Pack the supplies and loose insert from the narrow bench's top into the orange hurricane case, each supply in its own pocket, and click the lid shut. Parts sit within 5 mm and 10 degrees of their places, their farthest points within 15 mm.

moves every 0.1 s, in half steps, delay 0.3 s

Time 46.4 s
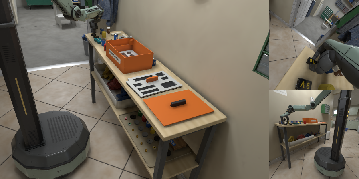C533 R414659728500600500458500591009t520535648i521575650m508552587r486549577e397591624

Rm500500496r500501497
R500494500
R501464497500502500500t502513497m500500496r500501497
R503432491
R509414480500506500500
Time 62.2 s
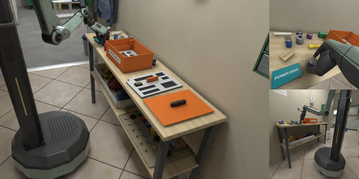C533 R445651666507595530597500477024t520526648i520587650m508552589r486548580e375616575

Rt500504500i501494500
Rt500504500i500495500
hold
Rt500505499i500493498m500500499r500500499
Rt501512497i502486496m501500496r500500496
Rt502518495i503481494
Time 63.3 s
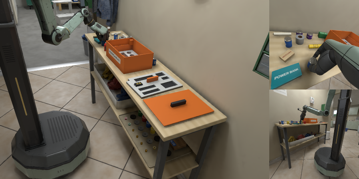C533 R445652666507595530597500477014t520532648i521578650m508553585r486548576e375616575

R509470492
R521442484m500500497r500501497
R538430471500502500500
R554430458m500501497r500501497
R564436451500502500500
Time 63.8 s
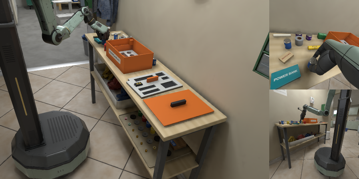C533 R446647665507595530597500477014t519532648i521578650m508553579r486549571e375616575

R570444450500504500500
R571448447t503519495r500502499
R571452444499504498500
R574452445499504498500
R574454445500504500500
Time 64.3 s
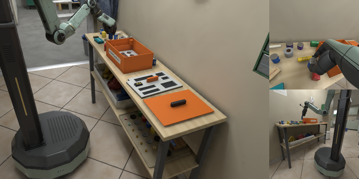C533 R462630652507595531597501475015t519532648i521578650m508554576r486550568e380616577

R574456445500504500500
R573462443499504498500
R575478442499504498500
R574500445499504498500
R555540457499504498500
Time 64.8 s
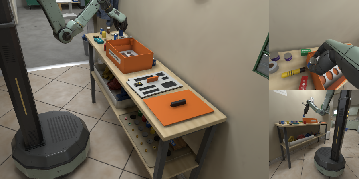C533 R483617636508595530596501472015t519532648i521578650m508554576r486552567e391613580

R533578474
R512598490
R501598497
R496584500
R497564502
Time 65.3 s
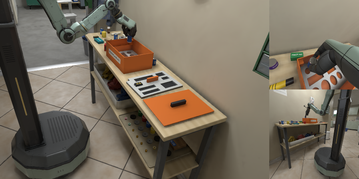C533 R498627625509595530595501470015t519532648i521578650m508554576r486552567e396612577

R498534501
R497512499
hold
R498498501
hold
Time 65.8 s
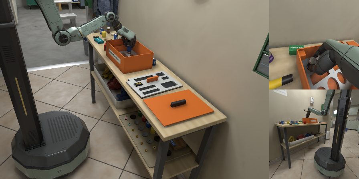C533 R498644625509595529595500470015t519532648i521578650m508554576r486552567e390615573

hold
R500500500
R500504500503500501500
R500508500
R502510499
R502508499
R500508500
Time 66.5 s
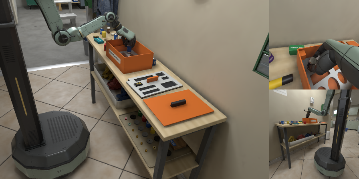C533 R498644625509595530595500469015t519532648i521578650m508554576r486552567e390615573

R498508501
R497508499
R499508498
R502510499
R500510500
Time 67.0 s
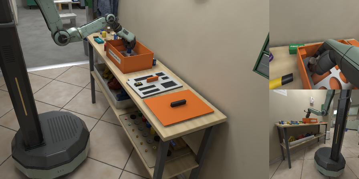C533 R498647625509595531595501469015t519532648i521578650m508554576r486552567e389615572

R500508500
R500508500
hold
hold
Rt502515496i502485496
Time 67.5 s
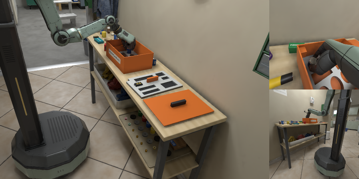C533 R498650625509595531595501470015t519532648i521578650m508554576r486552567e389615572

Rt501506499i501494499
Rt500499500i500501500
hold
R500502500t500499500i500501500
hold
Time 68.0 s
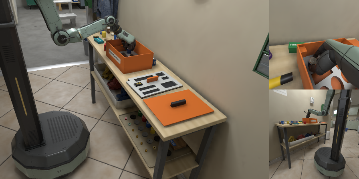C533 R498650625509595531595501469016t520531648i521579650m508554576r486552567e388615572

Rt500498500i500502500
Rt500496500i499504500
Rt500496500
Rt500498500i499503500m500499505r500498504
Ri500502500m500498508r500499506
Rt500501500m500499510r500499506
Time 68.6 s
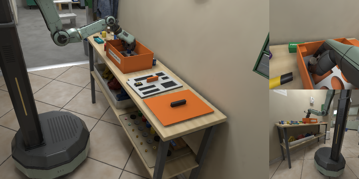C533 R498651625509595531595501469022t520527648i520583650m508554576r486552567e388615572

R500496500m500500507r500499507
R500464500m500501506
R498428501t500499500i500501500m500500503r500498505
R495408508500498500500t500495500i500504500m500500503
R489402517498496501500t500493500i500506500
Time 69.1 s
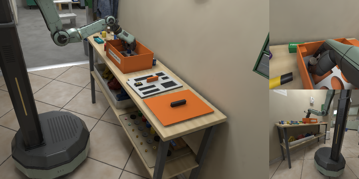C533 R498649625509595531595501469023t520527648i520586650m508552586r486550576e388615572

R477420541492490503500
R461444568488482503500t500497500
R450472585484476505500
R447492591482474505500
R447504591481472503500
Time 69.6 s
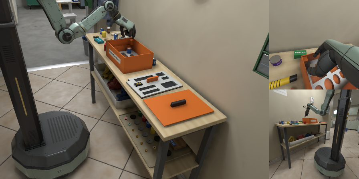C533 R494627631507596528597500475032t519520648i520591650m508552590r486548579e394613577

R448508586481470500500
R451508582481468500500
R451508579481468500500
R451508579480470499500
R453508578481470496500
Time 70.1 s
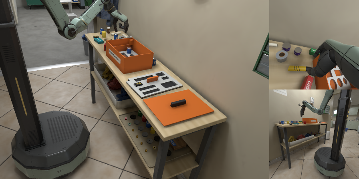C533 R479626655500599510600500501033t519520648i520592650m508552590r486548579e396610589

R452508576482470495500
R452508576482470495500
R451510575481470493500
R450512578483470492500
R450514580485470491500
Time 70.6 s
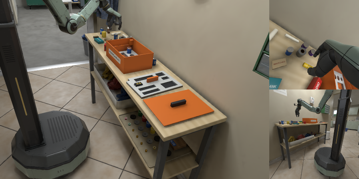C533 R466628677503600491595500530033t519520648i520592650m508552590r486548579e395606601

R447516580485470491500
R445518584486470490500
R442522587485472488500
R443530585488474489500
R447538580492478491500
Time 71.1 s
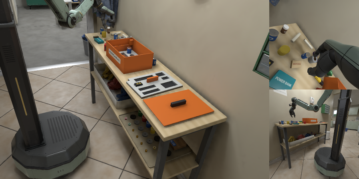C533 R452632698516596476583501556033t519520648i520592650m508552590r486548579e391600614

R460544559496484493500
R475544538500490496500
R489530517501496497500
hold
hold
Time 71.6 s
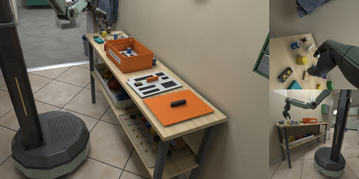C533 R440642719530591470570501572033t519520648i520592650m508552590r486548579e385592627

hold
hold
R504522500501500502500
R506544498t500502500i500498499
R504546500t500504500i500496499m500500499
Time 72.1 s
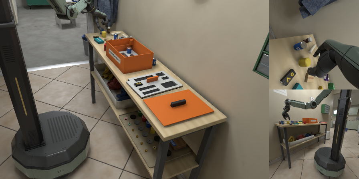C533 R439644720531590471569500573033t519520648i520592650m508552590r486548579e384591628

R500534500t500502500i500498500m499500500
R500518500t500504500i500497500m500500499
Rt500499500i500501500m500500501
hold
Rt500501500i500499500
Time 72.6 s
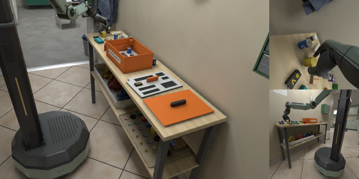C533 R440654720530591471569500572029t520523648i520589650m508552589r486548579e385590628

Rt500505500i500495500
Rt500509500i500491500
Rt500501500i499500500
Rt500504499i500497499m500500498r500500499
Rt501508498i501492498m500499496r500500497
Rt501514497i502486497r500500496
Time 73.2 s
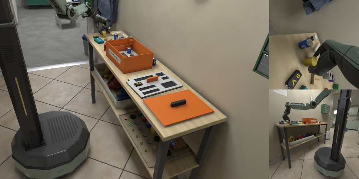C533 R440654720530591471569500573021t520528649i520584650m508552590r486548579e385591628

Rm500500496
Rm500500496r500500497
Rm500500496r500500497
Rm500500496r500500497
R499494498m500500496r500501497
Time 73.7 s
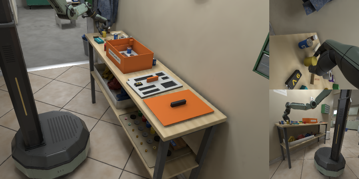C533 R440654720530591471569500573019t520529648i520583649m508552585r486548575e385591628

R501466494m500500496r500501497
R503436491
R511416476500502500500m500501497r500501497
R516412459498506501500
R524420442498508501500
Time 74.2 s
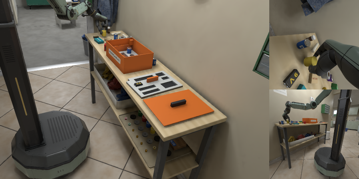C533 R440649719531591471569500573019t520529648i520583649m508552579r486549571e385591627

R530432426498510501500m500502499r500502499
R534448416497512499500
R537460410497514499500
R536470405497514499500
R538478404497516499500
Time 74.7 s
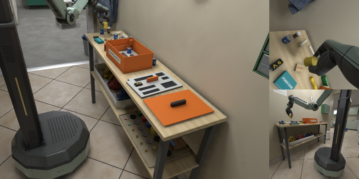C533 R445627704528591470573500568020t520529648i520583649m508554576r486551568e386597620

R540486403498518501500
R540492403498518501500
R541496402497520499500
R541500402497520499500
R540500400497520499500
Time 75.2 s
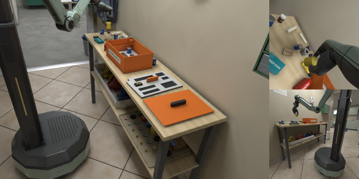C533 R455621678523591467582500557021t520529648i520583649m508554576r486552568e388604607

R538500401499520498500
R540500403499520498500
R538502401497520499500
R538502401498520501500
R540500403498520501500
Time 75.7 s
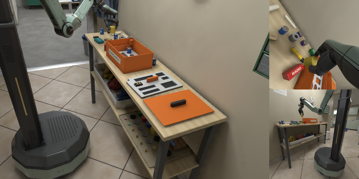C533 R465620650517591463591500541021t520529648i520583649m508554576r486552568e389610594

R540500403497520499500
R540500403499518498500
R538502404499518498500
R538502404497518499500
R540506403497518499500
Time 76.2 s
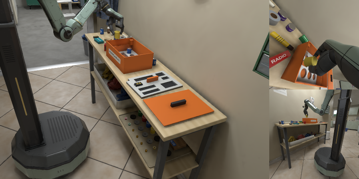C533 R475621623509591460597500523020t520529648i520583649m508554576r486552568e391612584

R540512403499516498500
R538518404499514498500
R537522407499514498500
R535534411499514498500
R534546416497512499500
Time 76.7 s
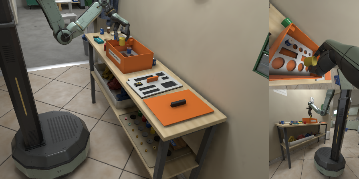C533 R486623595503591459600500507020t520529648i520583649m508554576r486552568e392614576

R529562427499508498500
R524574442499506498500
R513572465
R505560485
R502534496
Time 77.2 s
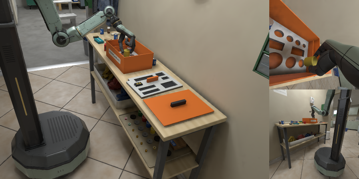C533 R494636572498591459600501496020t520529648i520583649m508554576r486552568e390615568

hold
hold
hold
hold
R500502500
R500508500
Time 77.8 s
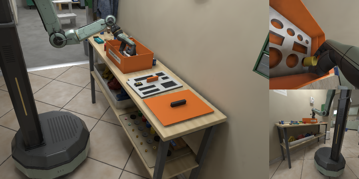C533 R495646568498591458600500496021t520529648i520583649m508554576r486552568e387616566

R500510500502502499500
R500510500
R500510500
R500510500
R500508500
R500508500
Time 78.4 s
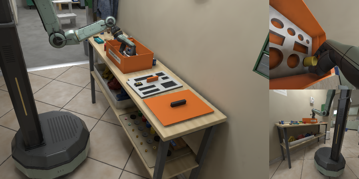C533 R495648568498591459600500495021t520529648i520583649m508554576r486552568e386616566

R500508500
R500510500
R500510500
R500508500
R500506500
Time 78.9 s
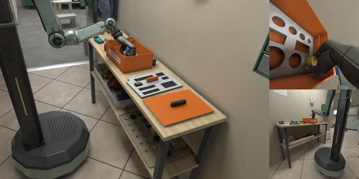C533 R495651568498591458600500495021t520529648i520583649m508554576r486552568e385616566

R500504500
hold
Rt502512498i501489498
hold
Rt502508499i501493499
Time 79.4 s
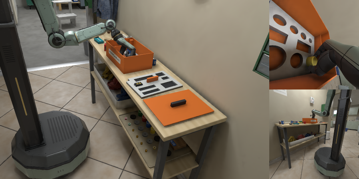C533 R495653568498591459600499495020t519529648i520583649m508554576r486552568e385616566

Rt500502500i500498500
R500502500t500499500i500500499
Ri500501500
Rt500499500
Rt500499500i500501500
Rt500497500i500503500
hold
Rt500497500m500499502r500499502
Rt500497500m500499506r500498506
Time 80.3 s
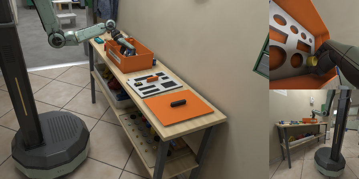C533 R495653568498591459600500495024t519527648i520585649m508554576r486552568e385616566

R501488502i500502500m500500507
R503456508m500500507r500499506
R505426518500498500500t501498500i500503500m500500507r500499506
R511416538503496501500m500499506r500499505
R516422558506494501500t500498500r500499504
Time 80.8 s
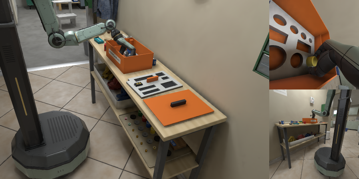C533 R495652568498591459600500495029t519523648i520588649m508553581r486550572e385616566

R523436576507492500500
R526454588510492501500
R527470592511490502500m500500501
R528478594513486501500
R530488597516486502500
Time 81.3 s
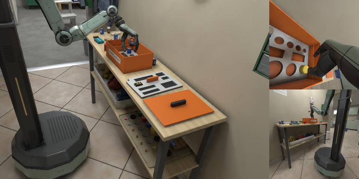C533 R499632581501592462600499500032t520521648i520591649m508553589r486549579e396613571

R530494597516486502500
R530498597516486502500
R530498597516486502500
R530500597516486502500
R530504597514488500500
